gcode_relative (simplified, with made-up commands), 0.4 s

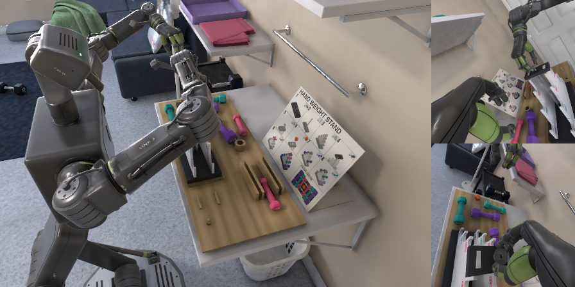R 399 247 307, -1 0 -100, 50 87 0, 24, tips 15 27 124, 24 66 125, 6 67 125, -10 42 56, -22 41 51. L 398 509 359, 21 -42 -88, -40 79 -47, 42, tips 15 -18 124, 24 -75 125, 6 -75 125, -10 -40 66, -21 -39 60. Base. Camera 196 -733 953, 22 72 -66, 96 -29 -1

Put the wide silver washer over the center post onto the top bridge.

T1 G91 G1 X-0.2 Y-0.3 Z-6.8 A0.0 B0.0 C0.0 S9.5
T2 G91 G1 X0.0 Y0.0 Z0.0 A0.0 B0.0 C0.0 S42.0
